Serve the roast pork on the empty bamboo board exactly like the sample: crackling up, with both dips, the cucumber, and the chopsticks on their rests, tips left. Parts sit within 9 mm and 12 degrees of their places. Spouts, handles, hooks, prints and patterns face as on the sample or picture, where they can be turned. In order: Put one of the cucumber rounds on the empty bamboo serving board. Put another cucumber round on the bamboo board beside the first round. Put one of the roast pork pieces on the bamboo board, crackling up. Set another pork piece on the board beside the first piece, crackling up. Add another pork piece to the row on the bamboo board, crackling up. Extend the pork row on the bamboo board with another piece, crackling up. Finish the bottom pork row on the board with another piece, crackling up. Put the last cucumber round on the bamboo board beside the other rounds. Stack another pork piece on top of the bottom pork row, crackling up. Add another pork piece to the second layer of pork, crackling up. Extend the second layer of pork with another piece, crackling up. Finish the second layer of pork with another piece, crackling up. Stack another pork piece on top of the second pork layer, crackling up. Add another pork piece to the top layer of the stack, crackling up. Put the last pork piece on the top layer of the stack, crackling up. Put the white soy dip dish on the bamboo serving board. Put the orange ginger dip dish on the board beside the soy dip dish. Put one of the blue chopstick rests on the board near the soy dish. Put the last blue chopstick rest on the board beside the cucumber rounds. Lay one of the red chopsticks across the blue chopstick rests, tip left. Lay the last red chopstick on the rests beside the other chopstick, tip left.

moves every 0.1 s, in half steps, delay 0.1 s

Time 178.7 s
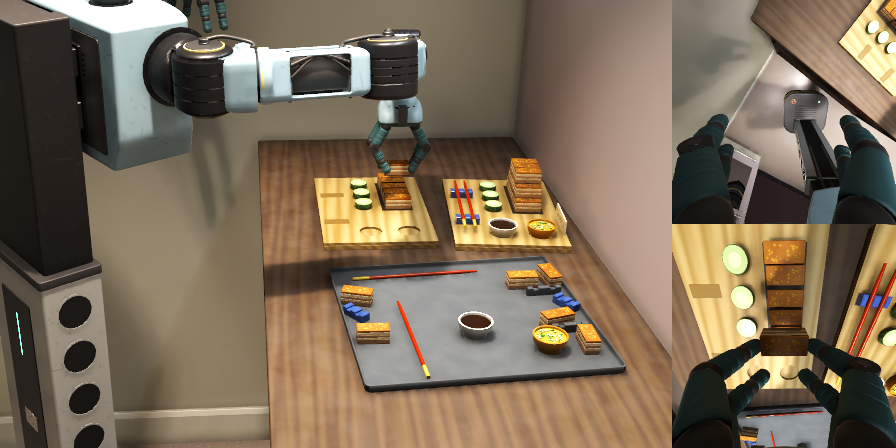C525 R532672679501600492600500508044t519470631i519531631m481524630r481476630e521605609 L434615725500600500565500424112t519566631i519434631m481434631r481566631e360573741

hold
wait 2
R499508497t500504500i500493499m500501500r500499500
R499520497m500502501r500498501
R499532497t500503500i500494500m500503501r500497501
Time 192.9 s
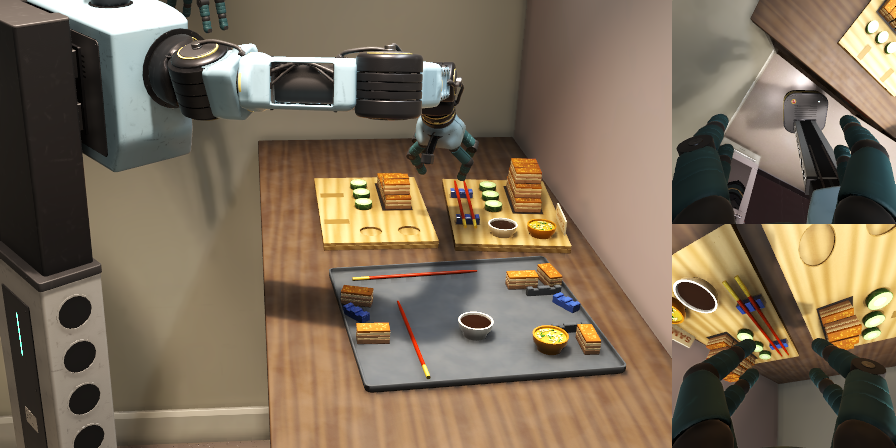C525 R555667666519586548408499539058t519463631i519537631m481537631r481463631e519600571 L434615724500600500565500424112t519566631i519434631m481434631r481566631e360573741

R595500383488558507500
R595500383488560507500
R595502383490560508500
R595504383490560508500
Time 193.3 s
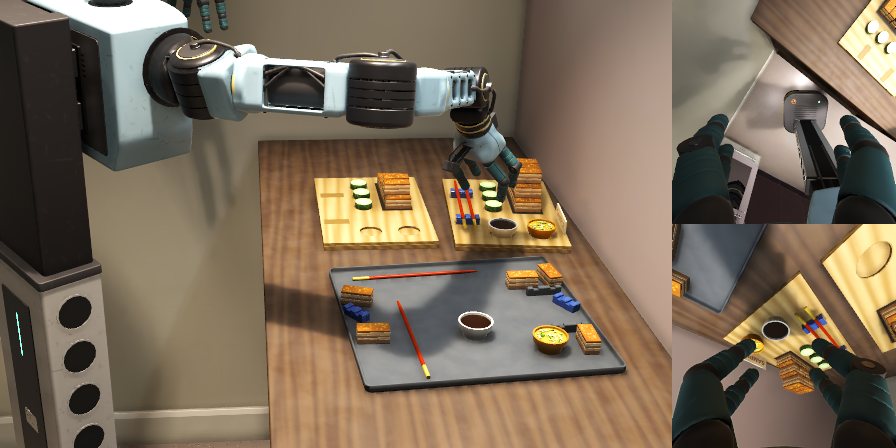C525 R572667645530590533428499569058t519463631i519537631m481537631r481463631e516600564 L434615724500600500565500424112t519566631i519434631m481434631r481566631e360573741

R595512383492558509500
R591524385492556509500e506502513
R585538393493554507500e513502528
R569550414494544506500
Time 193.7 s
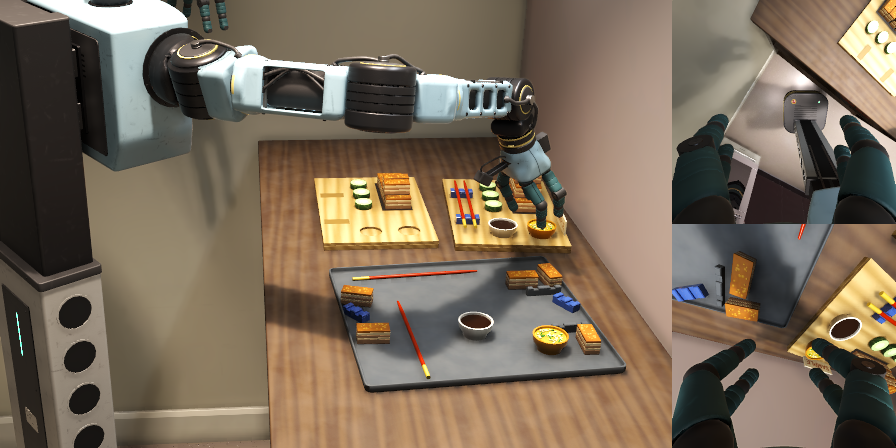C525 R589670624533593518456499590058t519463631i519537631m481537631r481463631e516602563 L434615724500600500565500424112t519566631i519434631m481434631r481566631e360573741

R552556436495534504500
R529554459498520503500
R513546480
R503530492498504499500
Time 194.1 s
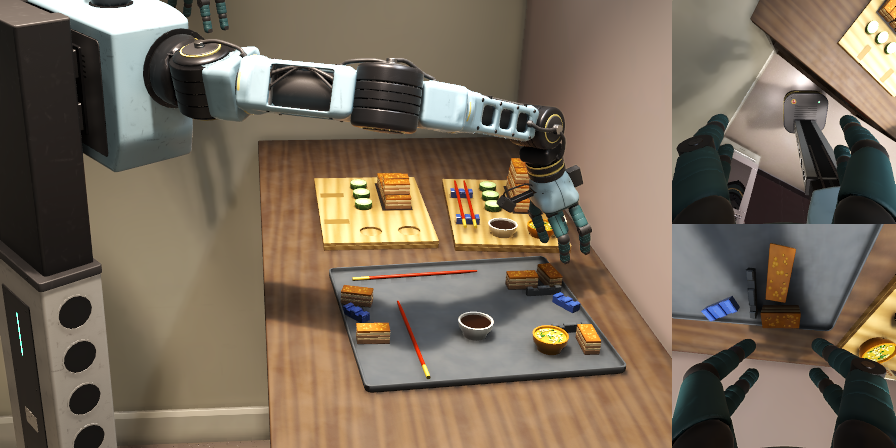C525 R598680613532594509474499597058t519463631i519537631m481537631r481463631e518604568 L434615724500600500564500424112t519566631i519434631m481434631r481566631e360573741

R499516497
hold
hold
hold
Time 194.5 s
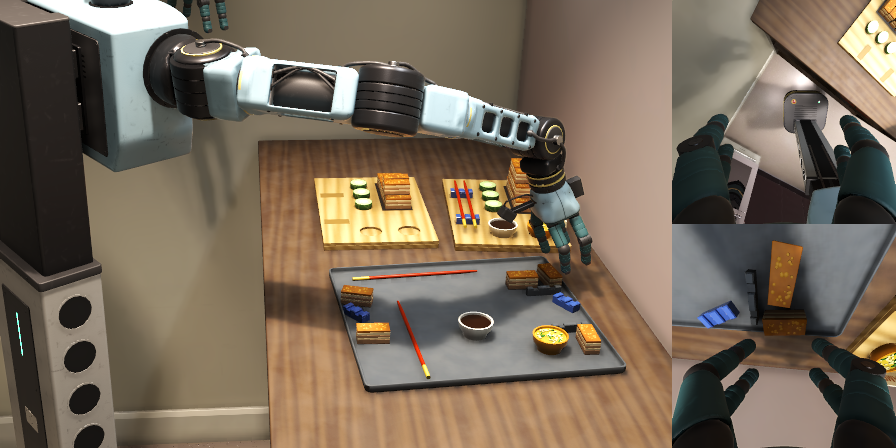C525 R598683613533594508475500597058t519463631i519537631m481537631r481463631e519605570 L434615724500600500564500424112t519566631i519434631m481434631r481566631e360573741

hold
hold
R496498502
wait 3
R496506499
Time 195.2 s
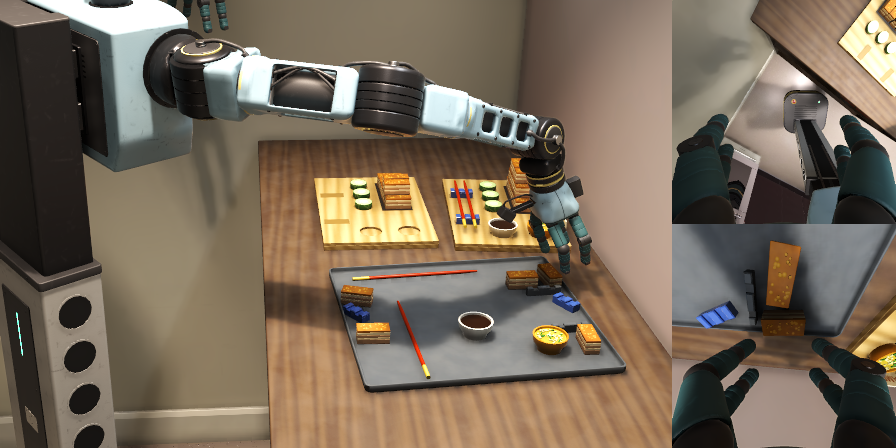C525 R598683613533594508475500597058t519463631i519537631m481537631r481463631e519605570 L434615724500600500564500424112t519566631i519434631m481434631r481566631e360573741

R497516498
R497524498
R498526499t500505500i500495500m500495500r500505500
R497520501
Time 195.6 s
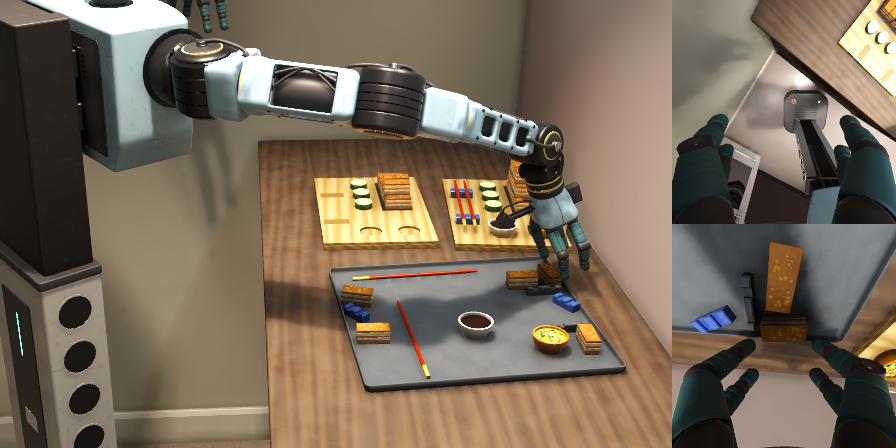C525 R598686613533594508475500597057t519463631i519537631m481537631r481463631e519606570 L434615724500600500564500424112t519566631i519434631m481434631r481566631e360573741

R497512501501500498500t500505500r500505500
Rt500505500i500495500m500495500r500505500
Rt500502499i500497499m500497499r500502499
R497500498t500505499i500492499m500492499r500507499
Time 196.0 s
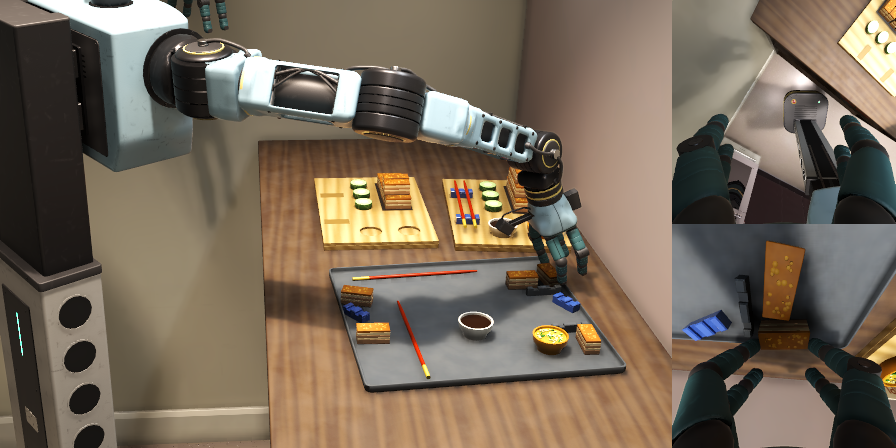C525 R598689613533594509475500597047t519469631i519532632m481531631r481469631e519607571 L434615724500600500564500424112t519566631i519434631m481434631r481566631e360573741

Rt500505499i500490498m500492498r500508498
Rt500506499m500492499r500508499
Rt500507499i500490498m500494499r500506499
R497494501
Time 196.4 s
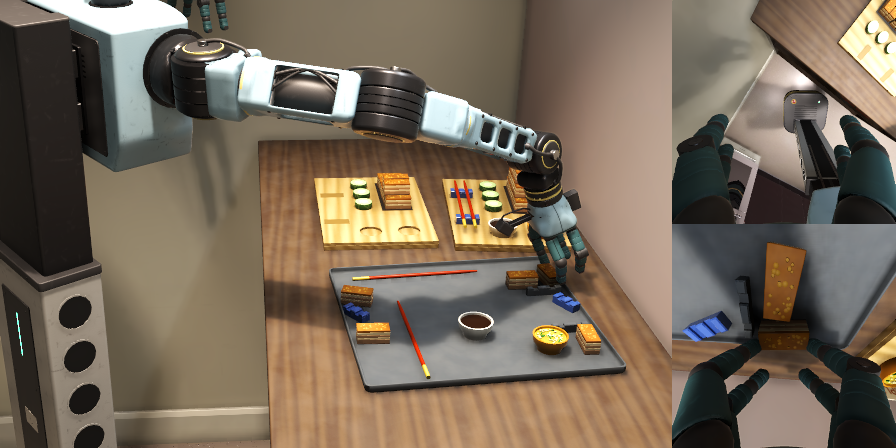C525 R598689613533594509475500597044t519470631i519530631m481523630r481476630e519607571 L434615724500600500565500424112t519566631i519434631m481434631r481566631e360573741

R497490501
R496476502t500505499i500492499m500501500r500499500
R492460504500498500500t500504500i500494499m500503501r500497501
R481438521500490500500t500503500i500495499m500504501r500496501
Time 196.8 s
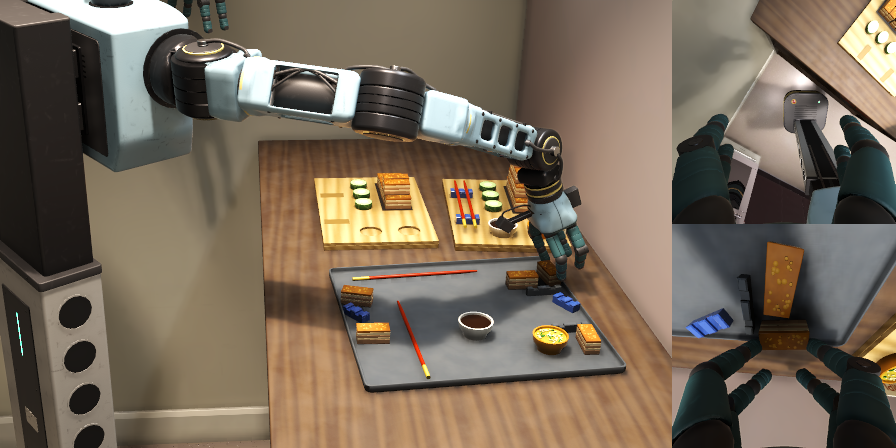C525 R598687613533594509475500597044t519471631i519530631m481521630r481478630e519607570 L434615724500600500564500424112t519566631i519434631m481434631r481566631e360573741

R468422541500480500500t500502500m500504501r500496501e492470483
R446414570500468500500i500496499e494468487
R428414594500458500500e497472493
R414428611500450500500t500505499i500493499m500499499r500502499e499476502
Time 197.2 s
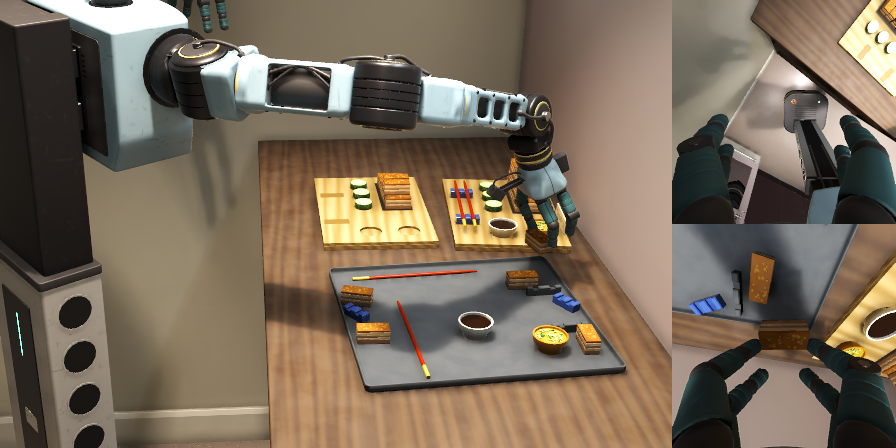C525 R592674622532594513462500592045t519470631i519531631m481525631r481474631e518602567 L434615724500600500565500424112t519566631i519434631m481434631r481566631e360573741

R409442619501446503500t500506499i500491499m500496499r500504499e503478514
R405464624501444503500i500490499r500505499e509480530
R405480624499444502500
R404492626500442500500i500491499m500499500r500501500
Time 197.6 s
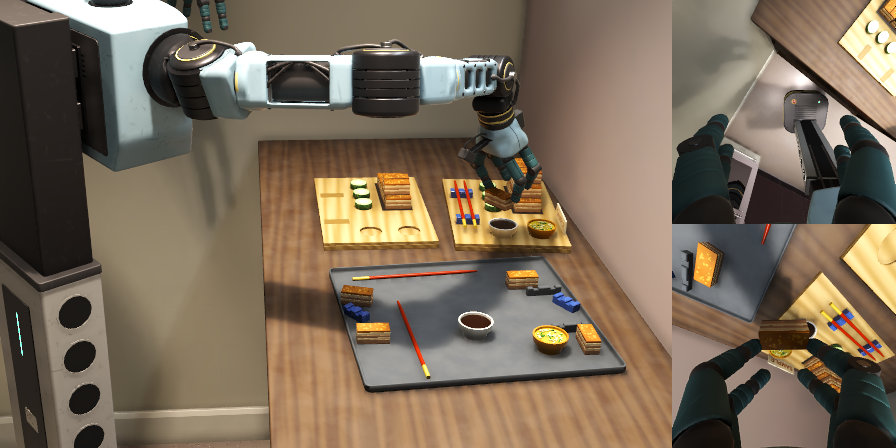C525 R576664643526594523434500576044t519470631i519530631m481522630r481477630e518598568 L434615724500600500564500424112t519566631i519434631m481434631r481566631e361573741

R402496625502442501500t500504499i500493498m500501500r500498500
R402498625502444501500t500503500i500495499m500503501r500496501
R404500623502444501500i500496499m500504501r500496501e514492579
R405502624502444501500t500502500r500496501e511490589
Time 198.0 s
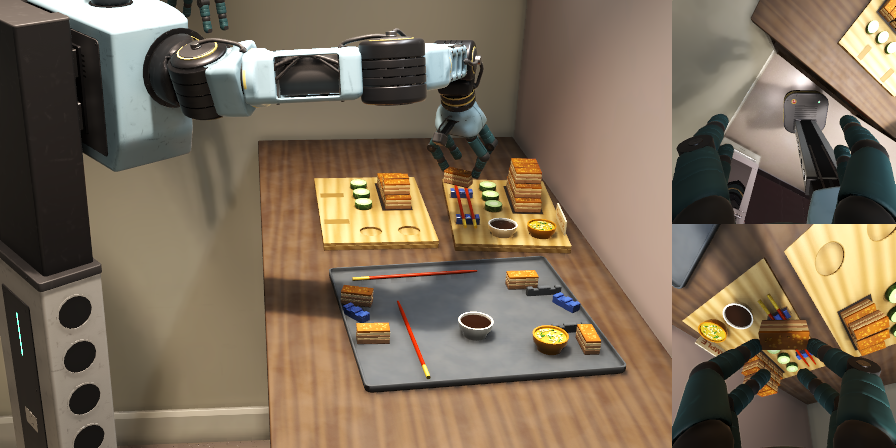C525 R559664666517594530413500549044t519470631i519530631m481523630r481476630e521597578 L434615724500600500564500424112t519566631i519434631m481434631r481566631e361573741

R405502624502444501500t500503499r500498500
R406510623502444501500i500495499
R410518618502446501500t500505499i500493499m500498499r500502499
R421526601502454501500t500506499i500490498m500496499r500505499
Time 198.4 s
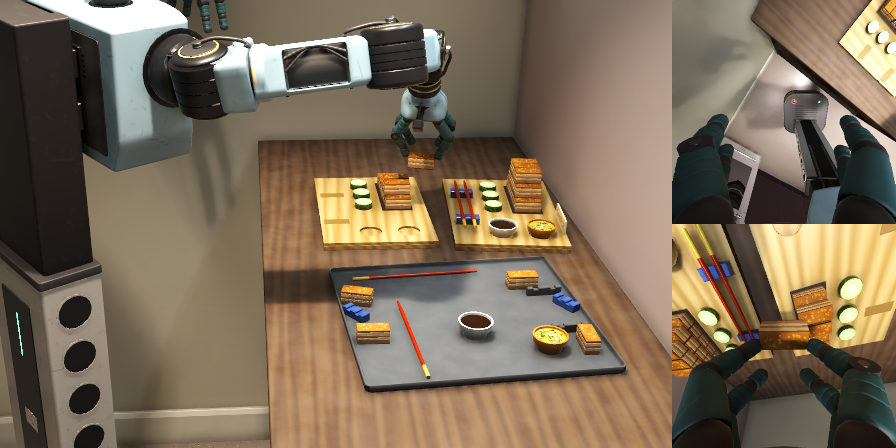C525 R542665688505594533401500516045t519470631i519531631m481525631r481474630e522596594 L434615725500600500564500424112t519566631i519434631m481434631r481566631e361573741

R436528582500462500500m500495499e488518583
R456522555500474500500t500507499i500489498r500504499e488512557
R476512529t500506499i500490499r500502500
R488504511503494499500t500505499i500492499m500501500r500499500
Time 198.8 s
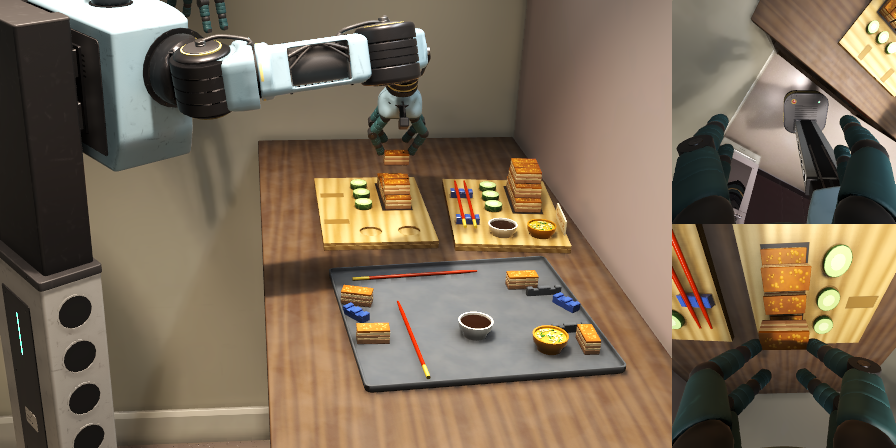C525 R532670702498594533400500494043t519471631i519530631m481521630r481478629e520599609 L434615725500600500564500424112t519566631i519434631m481434631r481566631e360573741

Rt500504499i500494499m500503500r500497501
Rt500503500i500495499m500504501r500496501
R499500497m500504501r500496501
Rr500498501
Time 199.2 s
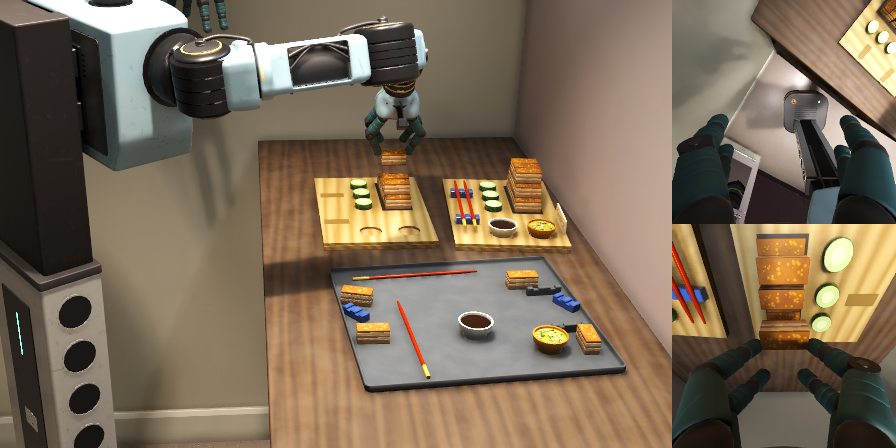C525 R531670703497594534400500493044t519470631i519531631m481524630r481476630e520600610 L434615725500600500565500424112t519566631i519434631m481434631r481566631e360573741

Rt500504499i500493499m500500499r500501500
Rm500499500r500501500
R501498496
Rt500505500i500492499m500499500r500501500
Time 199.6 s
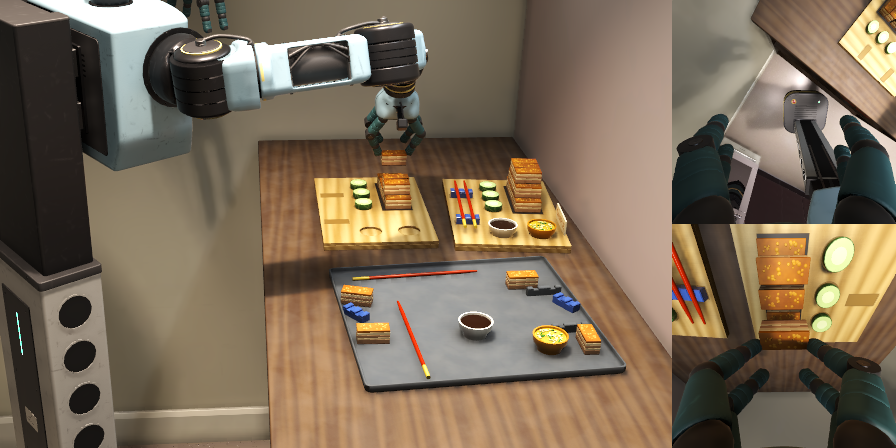C525 R531670703497594534400500493044t519470631i519531631m481524630r481475630e520600610 L434615725500600500565500424112t519566631i519434631m481434631r481566631e360573741

R501500496m500498500
Rm500499500
Rt500504499i500493499
Rt500503499i500494499m500502500r500499500
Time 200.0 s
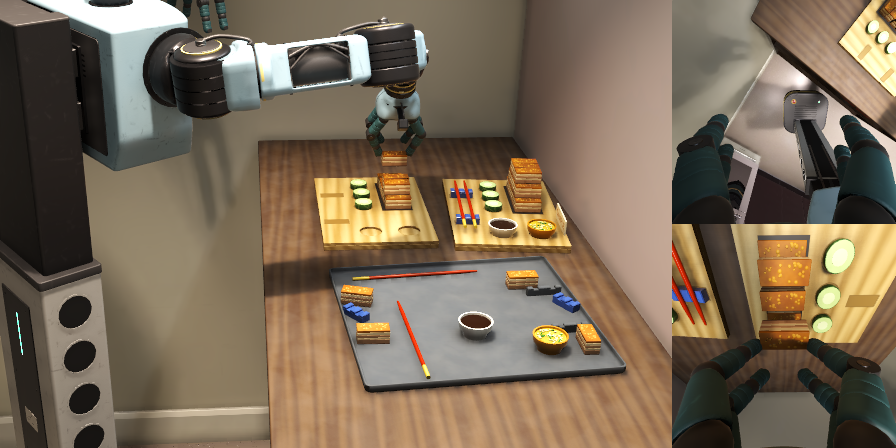C525 R531670703497594534400500493044t519470631i519531631m481523630r481476630e520600610 L434615725500600500565500424112t519566631i519434631m481434631r481566631e360573741

Ri500495499m500503500r500498500
R499502497t500502499i500496499m500504500r500497500
R498512499m500502500
R498524499t500505500i500493499m500498500r500501500
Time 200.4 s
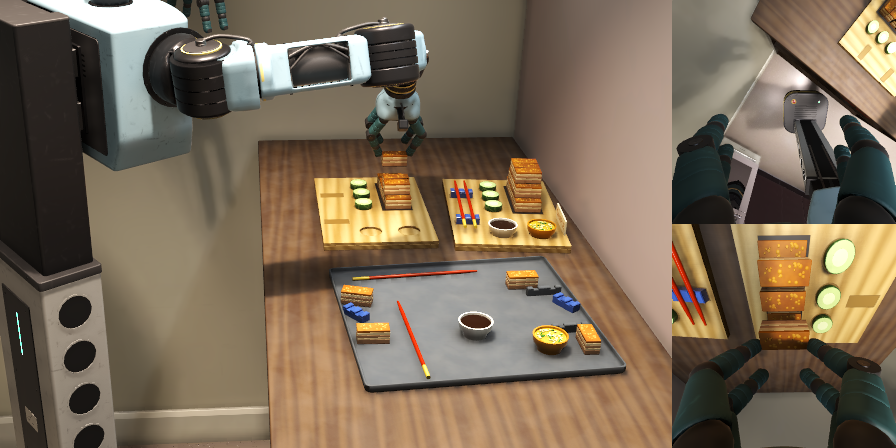C525 R531671703497594534400500493045t519470631i519531631m481526630r481474630e520600610 L434615725500600500564500424112t519566631i519434631m481434631r481566631e360573741

R498536499t500507499i500490498m500495499r500505499
R498538499i500489498m500494499r500506499
R498534499
R499524497t500505499i500491499m500499500r500501500
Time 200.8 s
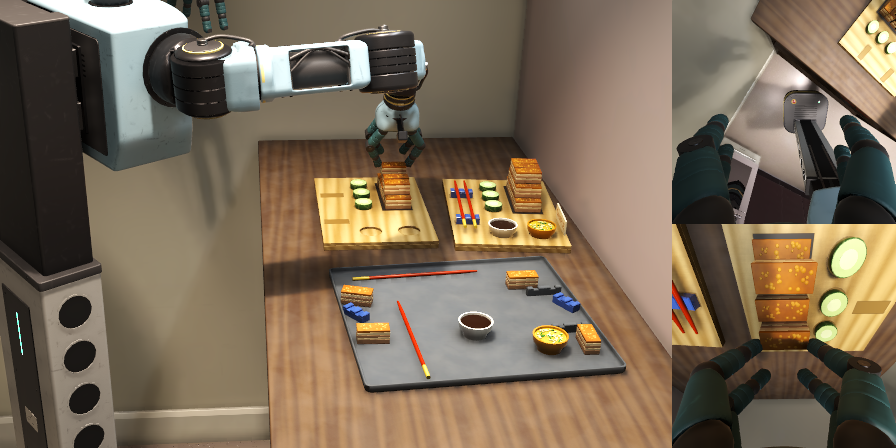C525 R531677703497594534400500493043t519471631i519531631m481522630r481478630e520603611 L434615725500600500564500424112t519566631i519434631m481434631r481566631e360573741

R499516497t500503499i500493499m500502500r500497500
Rt500502500i500497500m500502501r500498501
R498502499t500501500i500500499m500499500r500501500
Rt500498500i500502500m500501500r500499500
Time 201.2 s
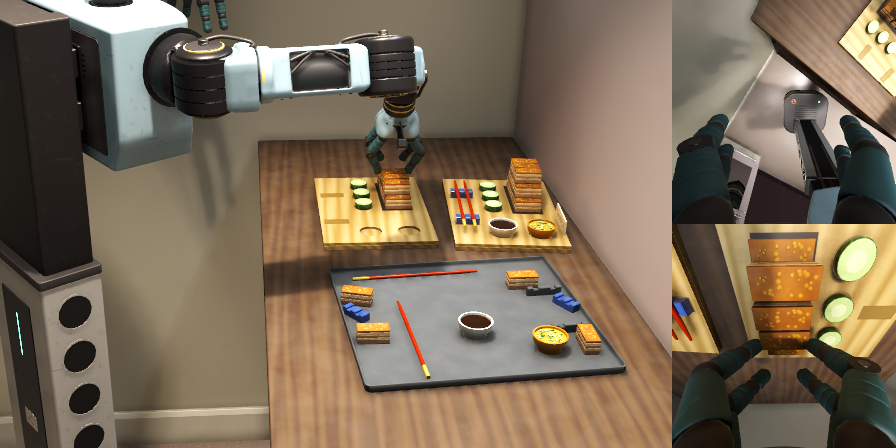C525 R531680703497594534400500493045t519470631i519531631m481523630r481477630e520605612 L434615725500600500564500424112t519566631i519434631m481434631r481566631e360573741

Rt500496500i500504500m500504500r500497500
Rt500490500i500509500m500513500r500487500
R499498497m500514501r500487501
Rt500496500i500503500r500489501
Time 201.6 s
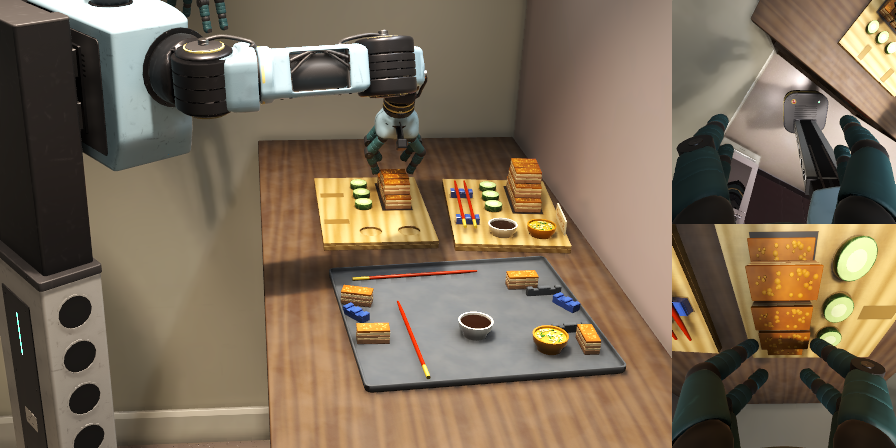C525 R531680703497594534400500493056t519464631i519537631m481528630r481472630e520605612 L434615725500600500565500424112t519566631i519434631m481434631r481566631e360573741

hold
Rm500503500r500497500
Rr500498500
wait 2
R499496497
R499490497
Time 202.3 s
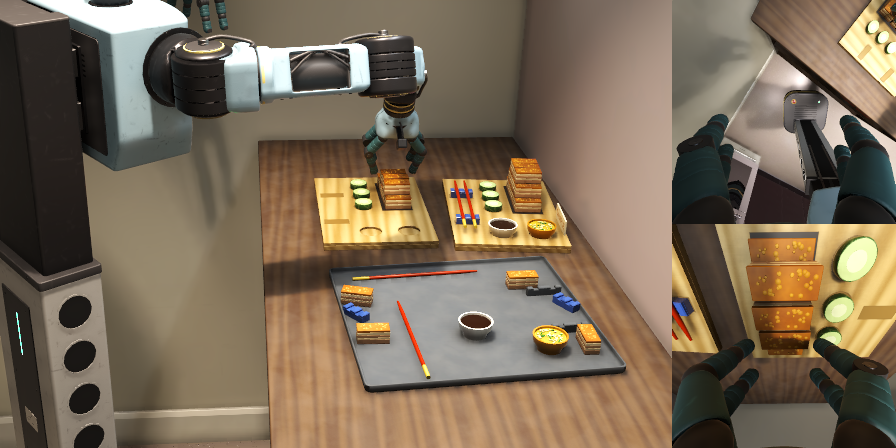C525 R531680703497594534400500493060t519462631i519538631m481537631r481463631e520605612 L434615725500600500564500424112t519566631i519434631m481434631r481566631e360573741

R501476496500502500500
R501460491m500499500r500501500
R511450473500508500500t500504500i500494500m500494500r500506500e505470474
R522446450500516500500t500502500i500497500m500499500r500501500
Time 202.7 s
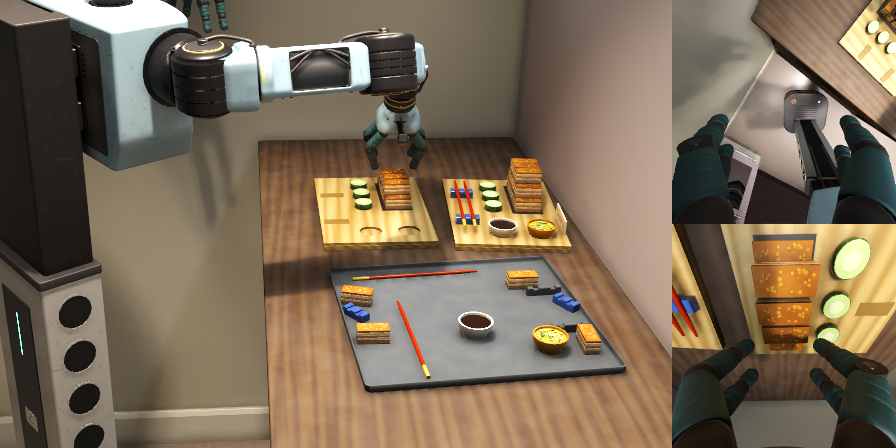C525 R532676702498594534400500493060t519462631i519538631m481537631r481463631e520604611 L434615725500600500565500424112t519566631i519434631m481434631r481566631e360573741

R538454417500526500500t500504500i500495500m500495500r500505500
R552466390499536502500t500501500i500501500m500501500r500499500
R562482368499542502500t500499500i500501500e503486387
R565492359499544502500t500499500r500498500e496492384
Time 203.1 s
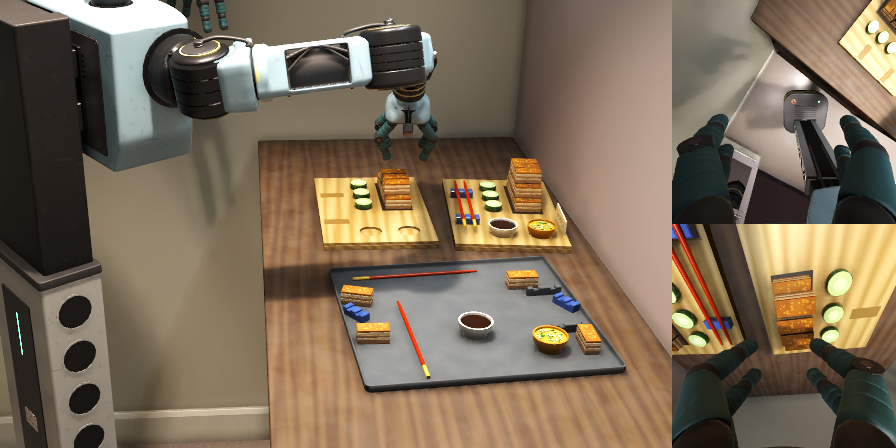C525 R538668690503594534400500508053t519465631i519534631m481534631r481466631e522598598 L434615725500600500564500424112t519566631i519434631m481434631r481566631e360573741

R568498355500546500500e487498386
R568500355499546502500
R568502355497546501500
R568502355497546501500
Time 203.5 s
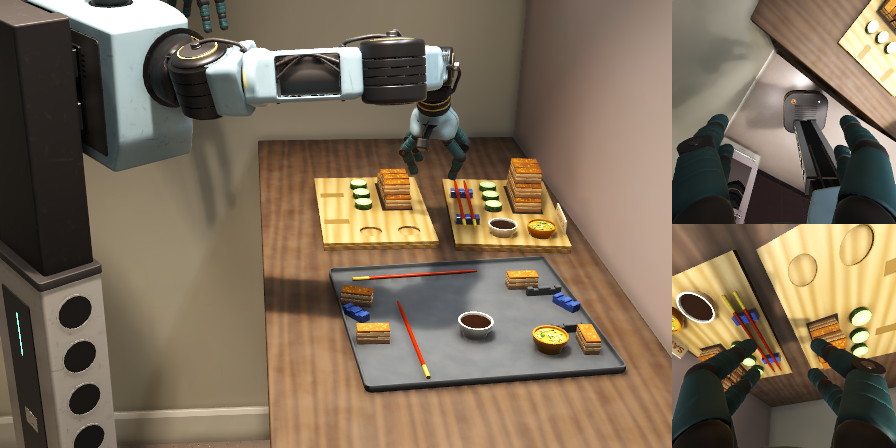C525 R550667665512594533406500535055t519464631i519536631m481535631r481465631e520597576 L434615724500600500565500424112t519566631i519434631m481434631r481566631e360573741

R569502356498548499500
R569500356498548499500
R568500355498548499500
R568500355497548501500
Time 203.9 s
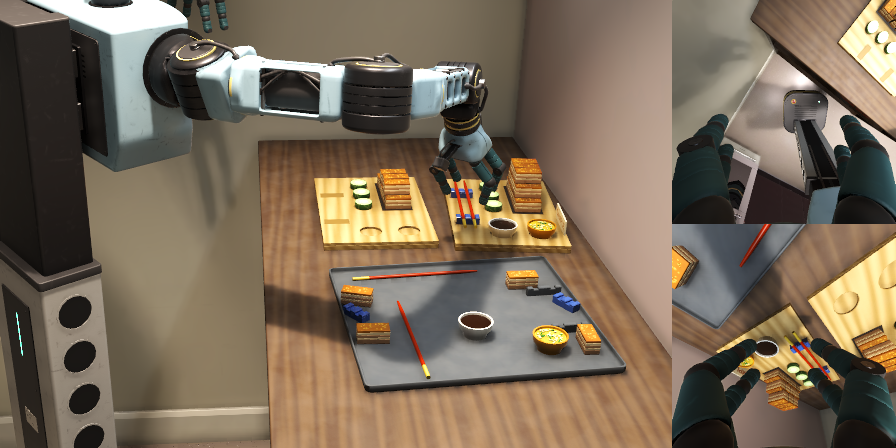C525 R563667640520594528420499560055t519464631i519536631m481535631r481465631e514602559 L434615724500600500565500424112t519566631i519434631m481434631r481566631e360573741

R568500355497548501500
R569500356497548501500
R569504356498548499500
R569510356498546499500
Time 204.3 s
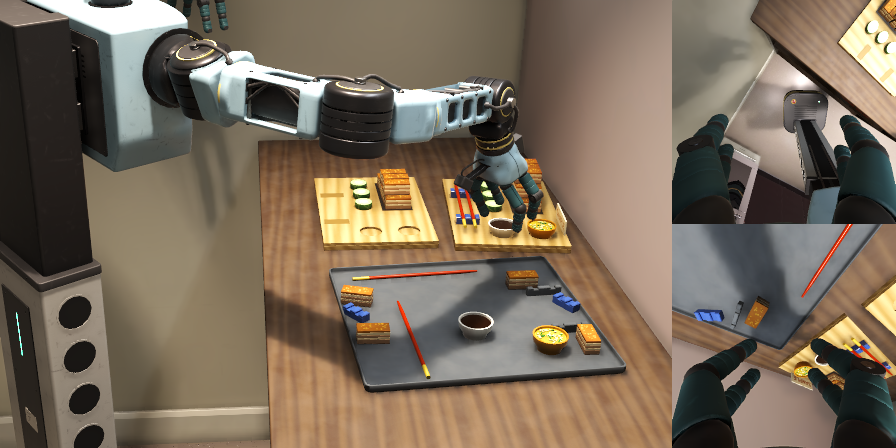C525 R575667614527594521440499580055t519464631i519536631m481535631r481465631e507605549 L434615724500600500565500424112t519566631i519434631m481434631r481566631e361573741

R568526355498546499500
R568538355498548499500
R566550357498548499500
R566556361497546498500
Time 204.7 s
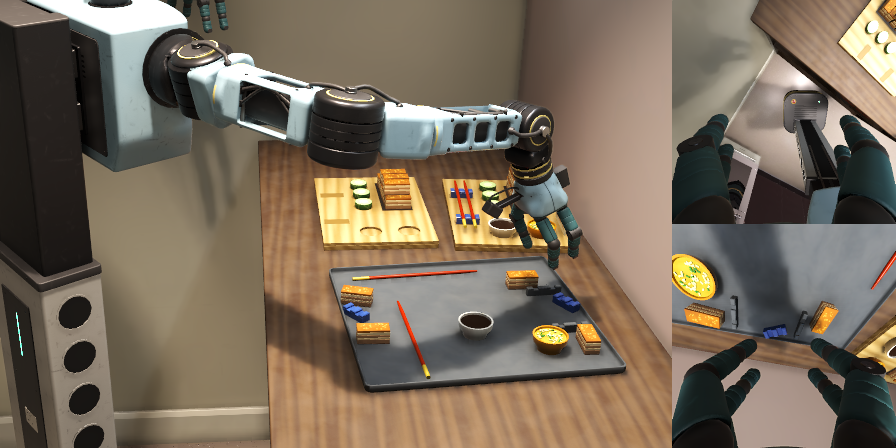C525 R588671589531594513465499594055t519464631i519536631m481535631r481465631e504607546 L434615724500600500565500424112t519566631i519434631m481434631r481566631e361573741

R558552380497540498500
R547544401497532498500
R530528433497522498500
R517516461e516498520
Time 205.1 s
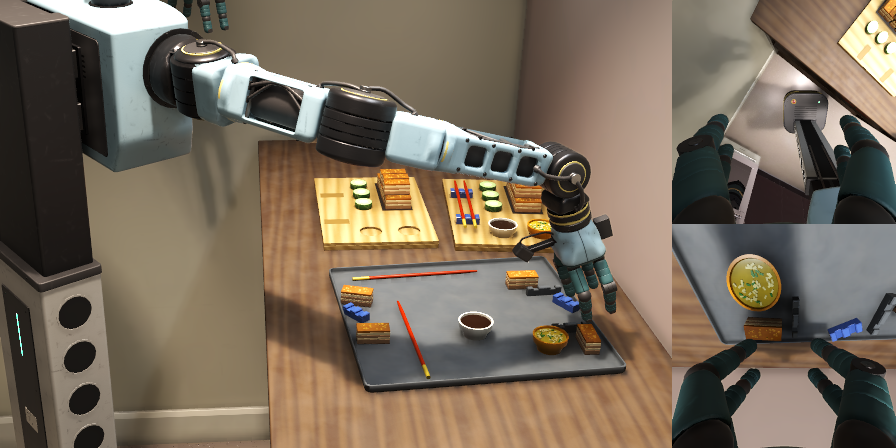C525 R599681567533594504490499599055t519464631i519536631m481535631r481465631e508608550 L434615724500600500565500424112t519566631i519434631m481434631r481566631e361573741

R507506483498506499500
hold
R498498499
hold
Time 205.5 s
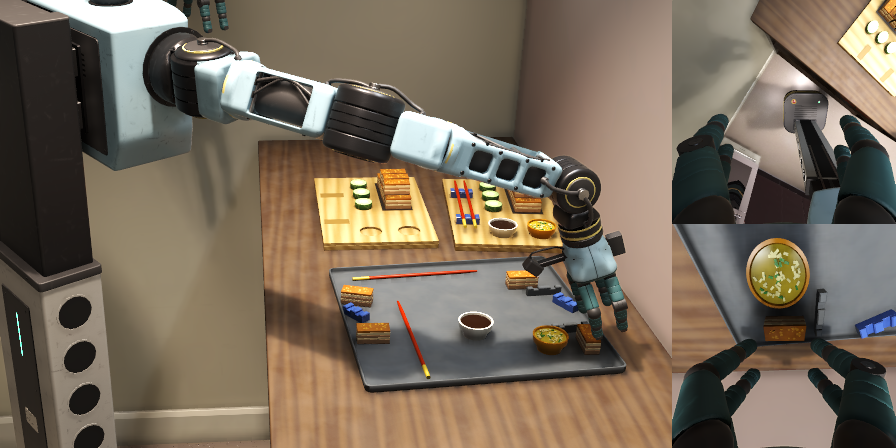C525 R601683562533594502495500600055t519464631i519536631m481535631r481465631e510607553 L434615724500600500564500424112t519566631i519434631m481434631r481566631e360573741

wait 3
R496496502
R495496504
hold
hold
